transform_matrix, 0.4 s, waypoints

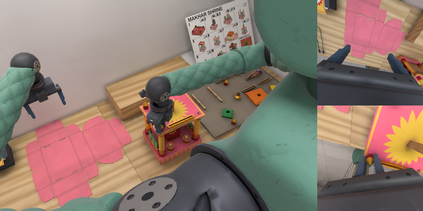R 524 -26 243, 0 0 -100, 43 -90 0, 21. L 809 304 317, 0 0 -100, 0 -100 0, 110. Base. Camera 7 294 1043, 57 -35 -74, -56 -83 -4
right matrix: 0.905 0.426 0.001 0.524 0.426 -0.905 0.000 -0.026 0.001 0.000 -1.000 0.243; gripper: 0.021
left matrix: 1.000 0.000 -0.003 0.809 0.000 -1.000 -0.001 0.304 -0.003 0.001 -1.000 0.317; gripper: 0.110
base: 0.000 0.000 0.000

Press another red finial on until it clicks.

right matrix: 0.905 0.425 0.002 0.524 0.425 -0.905 0.001 -0.026 0.002 0.000 -1.000 0.246; gripper: 0.000
left matrix: 1.000 0.000 -0.002 0.809 0.000 -1.000 0.000 0.304 -0.002 0.000 -1.000 0.317
base: 0.000 0.000 -0.001
